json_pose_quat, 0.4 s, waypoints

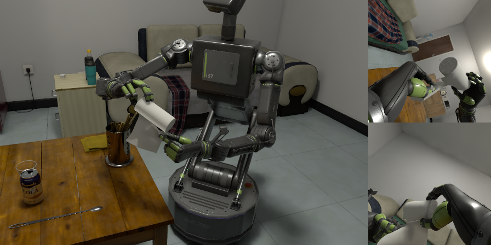R 601 -102 936, 36 81 -47, 15 44 88, 51, tips 15 10 124, 24 74 125, 7 77 126, -10 43 56, -22 42 51. L 594 -41 828, 11 -92 38, -99 -7 12, 0, tips 16 -39 125, 18 -52 126, 6 -45 63, -10 -43 56, -22 -42 51. Camera 1427 360 1323, -84 -33 -43, -39 92 5
{"right": {"position": [0.601, -0.102, 0.936], "rotation": [0.118, 0.163, 0.840, 0.503], "gripper": 0.051, "thumb": [0.015, 0.010, 0.124], "index": [0.024, 0.074, 0.125], "middle": [0.007, 0.077, 0.126], "ring": [-0.010, 0.043, 0.056], "little": [-0.022, 0.042, 0.051]}, "left": {"position": [0.594, -0.041, 0.828], "rotation": [0.588, 0.441, -0.344, 0.585], "gripper": 0.000, "thumb": [0.016, -0.039, 0.125], "index": [0.018, -0.052, 0.126], "middle": [0.006, -0.045, 0.063], "ring": [-0.010, -0.043, 0.056], "little": [-0.022, -0.042, 0.051]}}

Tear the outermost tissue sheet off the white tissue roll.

{"right": {"position": [0.601, -0.102, 0.937], "gripper": 0.036, "thumb": [0.016, 0.028, 0.122], "index": [0.023, 0.067, 0.125], "middle": [0.006, 0.069, 0.124], "ring": [-0.011, 0.043, 0.056]}, "left": {"thumb": [0.016, -0.052, 0.121], "index": [0.019, -0.041, 0.122], "little": [-0.021, -0.041, 0.051]}}
